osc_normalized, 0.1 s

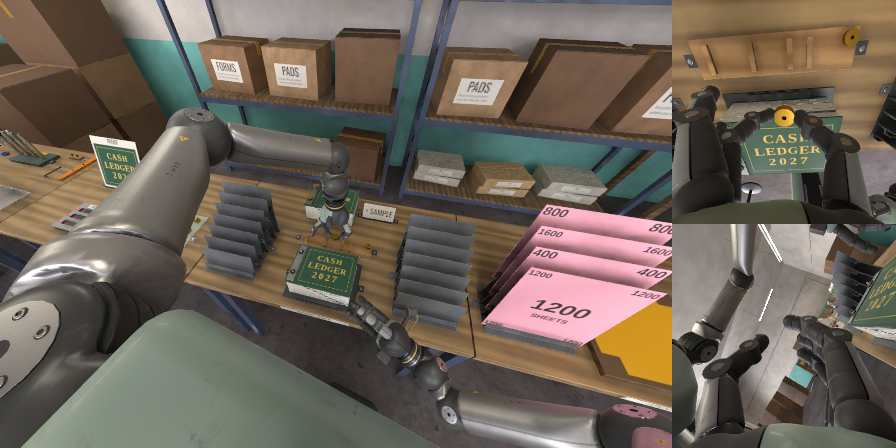R 344 69 192, 14 90 41, 42 32 -85, 32, tips 0 -27 146, 23 9 146, 0 23 147, -23 23 147. L 574 238 136, 0 0 -100, 3 -100 0, 19, tips 0 19 145, 23 -78 145, 0 -17 146, -23 -78 145. Base. Camera 127 33 751, 60 27 -75, 41 -91 0

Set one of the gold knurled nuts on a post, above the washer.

[0.000, 0.000, 0.000, 0.000, 0.000, 0.000, 0.50, 0.000, 0.000, 0.000, 0.000, 0.000, 0.000, 0.000, 0.000, 0.000, 0.000, 0.000, 0.000, -0.067, 0.071, 0.003, 0.006, 0.000, 0.109, 0.94, 0.000, 0.000, 0.000, 0.000, 0.000, 0.000, 0.000, 0.000, 0.000, 0.000, 0.000, 0.000, 0.000, 0.000, 0.000]
